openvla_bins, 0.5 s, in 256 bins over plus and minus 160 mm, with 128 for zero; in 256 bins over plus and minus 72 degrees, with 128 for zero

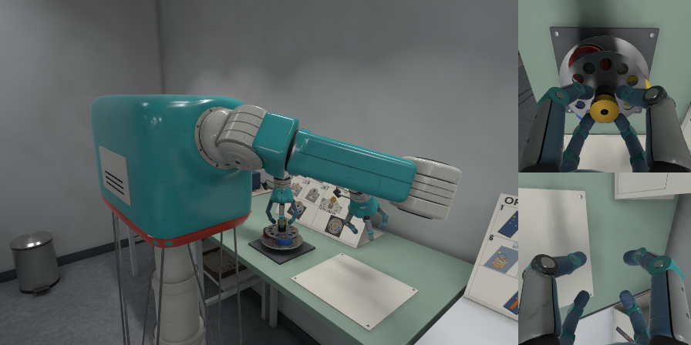R 324 166 918, 32 80 50, 94 -23 -24, 59, tips 0 -36 123, 37 0 123, 0 36 123, -36 0 123. L 79 168 1069, 1 97 25, 11 -25 96, 38, tips 0 26 123, 26 0 123, 0 -26 123, -26 0 123. Base. Camera 532, 0 -97 -26

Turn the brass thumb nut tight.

128 128 128 128 128 128 120 128 128 128 128 128 128 128 128 128 128 128 128 128 128 128 128 75 114 28 128 121 128 121 128 128 128 130 127 133 128 128 128 128 128
